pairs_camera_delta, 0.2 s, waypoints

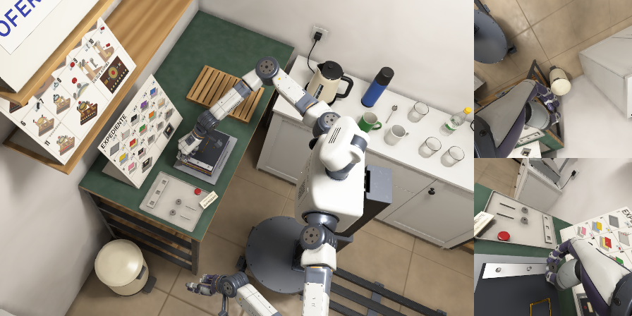R -219 -5 1800, -14 45 88, -79 48 -37, 16, tips 15 33 124, 24 62 125, 6 65 126, -9 40 58, -21 40 53. L -172 474 1480, -96 -7 28, -21 -48 -85, 10, tips 15 -34 124, 24 -59 125, 7 -60 125, -10 -40 66, -21 -39 59. Camera 1703, 10 -45 -89

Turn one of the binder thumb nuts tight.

R: position x=+0 y=+0 z=+0 rotation rx=-1.1 ry=+5.0 rz=+9.8 grip=-15 thumb thumb_x=+1 thumb_y=+5 thumb_z=-1 index index_x=-1 index_y=-3 index_z=-1 middle middle_x=+0 middle_y=-5 middle_z=-2 ring ring_x=-1 ring_y=+1 ring_z=-1 little little_x=+0 little_y=+1 little_z=-1 | L: position x=+0 y=+0 z=+0 grip=-1 index index_x=+0 index_y=+0 index_z=+0 middle middle_x=+0 middle_y=-1 middle_z=+0 ring ring_x=+0 ring_y=+0 ring_z=+0 little little_x=+0 little_y=+0 little_z=+0
